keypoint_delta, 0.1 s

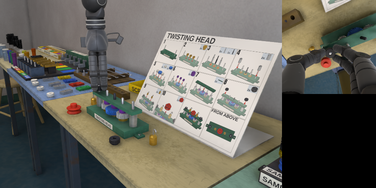R -138 233 822, 1 100 -1, 16 -1 -99, 17, tips 0 -20 176, 15 19 177, -15 20 178. Base. Camera 334, 0 31 95, 100 0 0

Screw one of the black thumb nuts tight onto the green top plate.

R501501500509500485492500514t500512496i500490497m500489496 B500500500
